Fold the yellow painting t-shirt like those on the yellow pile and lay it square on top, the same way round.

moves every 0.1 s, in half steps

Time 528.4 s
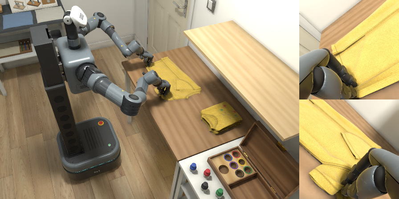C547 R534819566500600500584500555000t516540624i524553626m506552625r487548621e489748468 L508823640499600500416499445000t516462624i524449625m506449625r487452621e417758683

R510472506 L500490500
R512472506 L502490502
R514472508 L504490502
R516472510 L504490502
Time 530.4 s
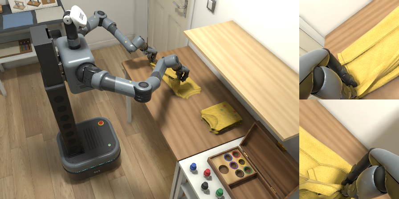C547 R564803585499600499584501554000t516541624i524553626m506552626r487548621e502748490 L515817644499600500416499445000t516462624i524449625m506449625r487452621e419755682

R528518518 L506504504
R526520516 L506506504
R524520514 L506506502
R522522514 L504506502
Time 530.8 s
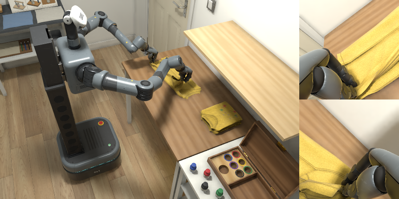C547 R570807588499600499584501554000t516541624i524553626m506552626r487548621e504751496 L516818645499600500416499445000t516462624i524449625m506449625r487452621e420755682

R520524512 L504506504
R516524510 L504508504
R512524508 L502508502500502500500
R510524506 L502508502
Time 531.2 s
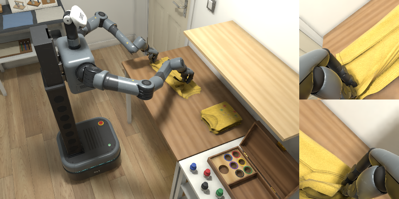C547 R574813591499600499584501554000t516541624i524553626m506552626r487548621e505754501 L517819645499600500416499446000t516462624i524449625m506449625r487452621e420756681

R508522506 L502506502
R508520504 L500506500
R506520504 L500506500
R504518502 L500506502
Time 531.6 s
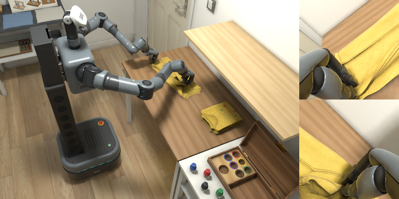C547 R576818592499600499584501554000t515541624i524553626m506552626r487548621e505757504 L518821646499600500416499446000t516462624i524449625m506449625r487452621e421757681

R502510500
L500500500
hold
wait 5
R502500502502500498500t506536480i498477489m500489493r500502500 L502500500502500498500t506464481i498521490m500509495r500498500
